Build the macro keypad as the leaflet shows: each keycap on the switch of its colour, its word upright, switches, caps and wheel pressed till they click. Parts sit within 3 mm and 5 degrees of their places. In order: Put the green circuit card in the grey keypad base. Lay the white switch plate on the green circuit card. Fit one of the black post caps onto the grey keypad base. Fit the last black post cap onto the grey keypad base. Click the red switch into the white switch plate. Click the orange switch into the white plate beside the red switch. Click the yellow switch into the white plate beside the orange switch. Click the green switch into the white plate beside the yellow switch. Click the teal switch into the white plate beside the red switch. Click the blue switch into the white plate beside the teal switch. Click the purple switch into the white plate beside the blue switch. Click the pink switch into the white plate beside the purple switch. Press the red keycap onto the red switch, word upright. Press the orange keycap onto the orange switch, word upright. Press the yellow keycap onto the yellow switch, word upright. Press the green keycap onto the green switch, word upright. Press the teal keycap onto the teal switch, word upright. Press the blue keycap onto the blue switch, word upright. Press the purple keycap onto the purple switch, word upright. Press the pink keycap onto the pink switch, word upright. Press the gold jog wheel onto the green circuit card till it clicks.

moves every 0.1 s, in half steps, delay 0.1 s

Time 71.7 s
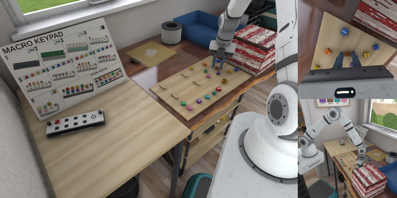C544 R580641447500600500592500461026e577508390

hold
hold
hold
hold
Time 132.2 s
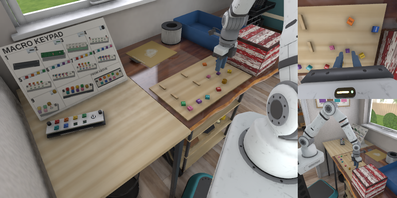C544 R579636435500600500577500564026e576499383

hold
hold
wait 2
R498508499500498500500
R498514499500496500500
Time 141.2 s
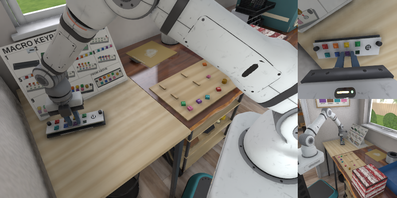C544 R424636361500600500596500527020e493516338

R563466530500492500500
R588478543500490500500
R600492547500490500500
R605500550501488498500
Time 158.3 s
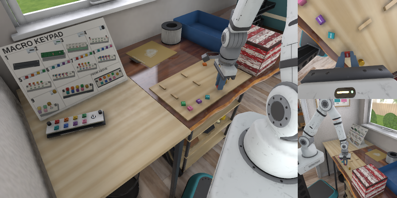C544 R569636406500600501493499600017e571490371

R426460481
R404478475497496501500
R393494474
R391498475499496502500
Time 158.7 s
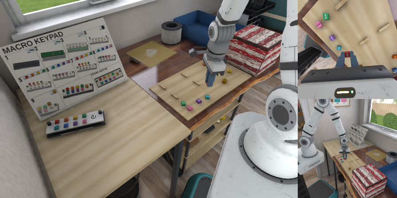C544 R551630401501600500490500600017e560486364

R390500472501496503500
R390500472501496503500
R390500472499496502500
R390500472499496502500
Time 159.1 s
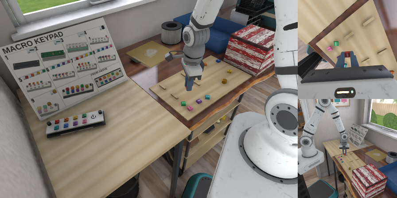C544 R529630395501600500488500599017e547486360

R390500472499496502500
R390500472499496502500
R390500472499496502500
R390500472499496502500
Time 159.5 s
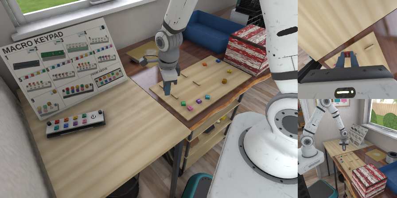C544 R506630389501600500485500599017e535488356

R392502473499496502500
R392500473499496502500
R390500472
R390500472499496502500
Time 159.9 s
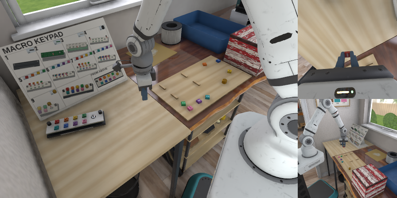C544 R483630384500600500482500598017e524493351

R392500473
R392498473500496500500
R393498471500496500500
R393500471499496502500
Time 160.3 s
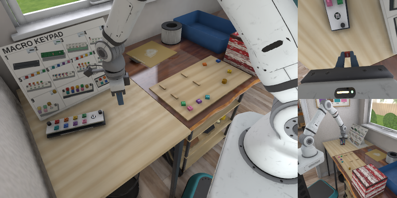C544 R461630378501600500479500598017e512499347

R393500474
R393500474499496502500
R393500471
R393498471502496501500
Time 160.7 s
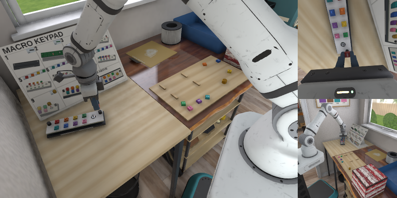C544 R438630372501600499477501597017e501508344

R394498472502496501500
R398500474499496502500
R408502477
R420502479499498502500
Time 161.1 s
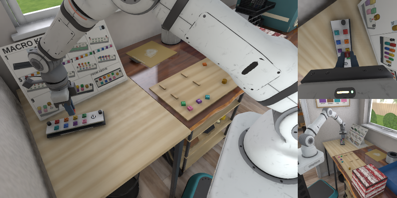C544 R417630367501600500475501597017e491520341

R436504484
R450508487502498501500
R470510493
R484510496
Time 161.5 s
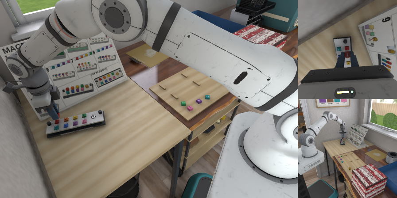C544 R406632364500600500473500596017e485530339

hold
hold
hold
R500500500
R500500500
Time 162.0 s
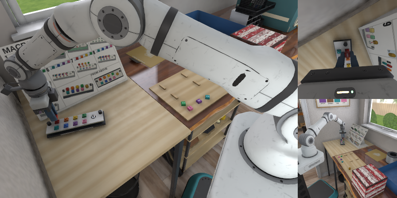C544 R405633364500600500473500596017e485531339

hold
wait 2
R499506497
R497512496
R499514497
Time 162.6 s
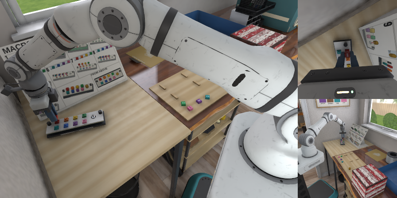C544 R405634363500600500473500596017e485532339

R500510500
R500508500
R500510500
R500510500
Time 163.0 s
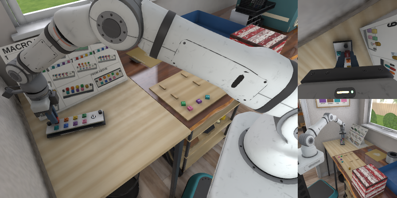C544 R405636363500600500473500596017e484533339

R500510500
R500516500
R500520500
hold
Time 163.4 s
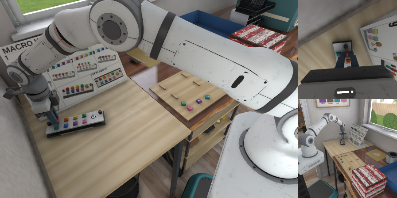C544 R405637363500600501473499596017e484534339

hold
R500506500
R500496500
R500494500
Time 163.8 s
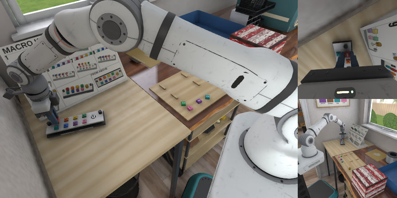C544 R405637363500600500473500596017e484533339

hold
hold
R500496500500500500510
R500496500499500502505
R501496498
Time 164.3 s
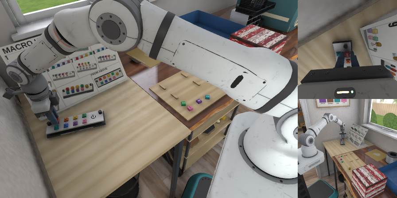C544 R405636363500600500473500596027e484533339

hold
hold
hold
R502484501
R509470505501500498506
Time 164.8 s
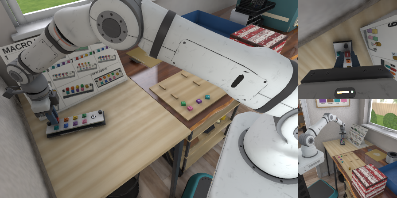C544 R405636363500600500473500596022e484532339

R533468518
R561478535500502500500
R582488549
R594494553500502500500
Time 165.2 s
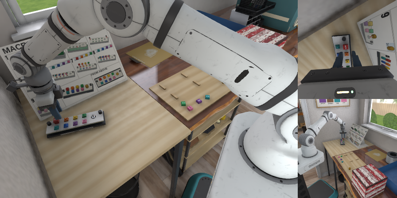C544 R414630368500600500474500597028e491522342

R597500555500504500500
R597500555
R599500556499502497500
R599498556501502498500
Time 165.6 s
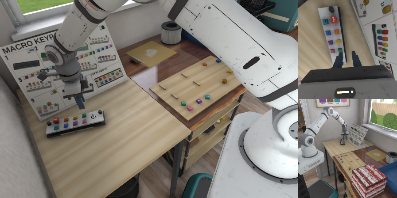C544 R434630380499600500476500597028e501511349

R597500555501504498500
R597500555
R597500555500504500500
R598500558
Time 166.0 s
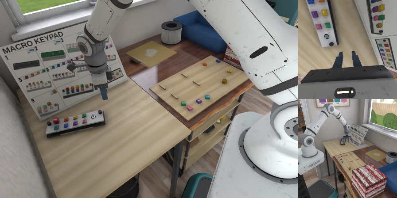C544 R454630392500600500478500598028e511504355

R599500556501504498500
R597500555
R597500555501502498500
R597498555500502500500
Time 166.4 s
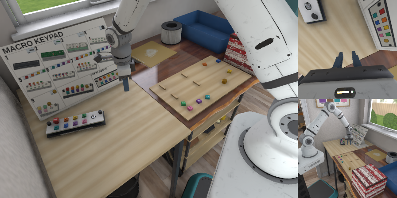C544 R475630403500600500480500598028e522500362

R597500557500504500500
R597500557
R599500556501504498500
R599500556
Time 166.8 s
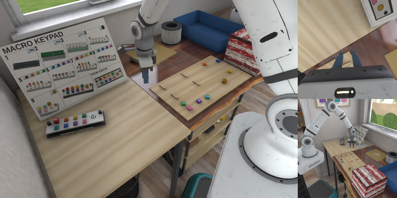C544 R495630415499600500482500598028e533498369

R597500555501502498500
R597500555501504498500
R597498555
R599498556
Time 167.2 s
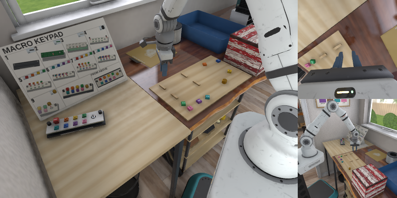C544 R516630427500600500485500599028e543498375

R597500555500502500500
R597500555500504500500
R597500555501504498500
R599500556501504498500
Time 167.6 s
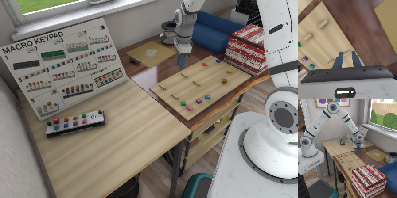C544 R536630439499600500487500599028e555500381

R597500555
R594502553501502498500
R583504548501502498500
R571510541
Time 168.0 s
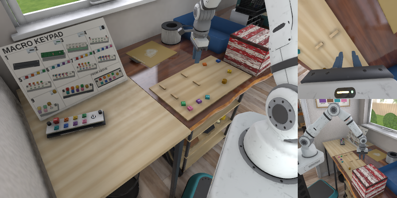C544 R556630450500600500489500599028e565504387

R554520531500502500500
R536526522
R518524512501502498500
R507518504
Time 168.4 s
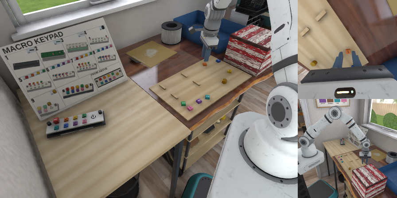C544 R566635456499600500490500599028e569509391

R500510500
hold
R500500500
hold
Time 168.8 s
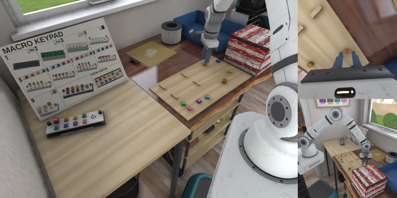C544 R566637456500600500490500600028e569510392

hold
R498510499
R498518499500498500500
R498524499
R500522500
R500516500
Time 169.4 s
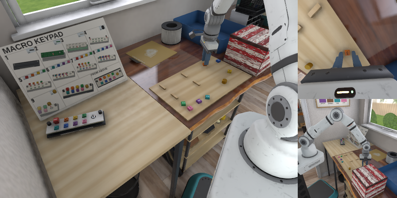C544 R566640456500600500489500599028e569512394

R500508500
hold
hold
R500500500500500500472
hold
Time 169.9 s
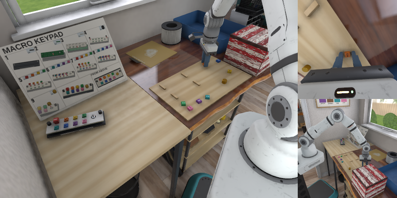C544 R566642456500600500489500599028e569513394

hold
hold
hold
hold
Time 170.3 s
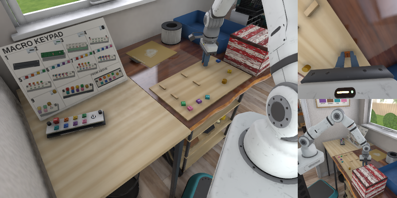C544 R566642456500600500489500599017e569513394

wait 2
R500482500
R497464496
R480448487
R459444475500498500500
